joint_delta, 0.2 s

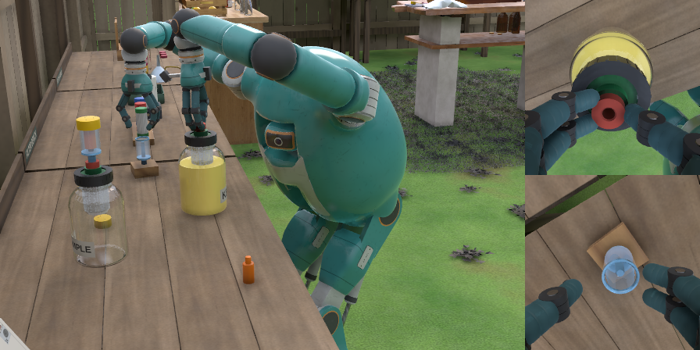R joints 70 109 -26 126 112 -93 -83, 376 -346 149, 0 0 -100, -64 77 0, 50, tips 0 -34 146, 12 33 146, -12 33 146. L joints 139 46 -73 103 -60 99 -51, 389 8 228, -5 6 -100, -78 -62 0, 19, tips 0 17 145, 12 -19 147, -12 -19 147. Torso joints 372. Base. Camera 1230 1408 657, -56 -76 -33, -80 60 -2

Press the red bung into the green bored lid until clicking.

R500499500499500499500501t500500500i500500500m500500500 L493501497507495495502486t500498499i500503499m500502499 B500500500
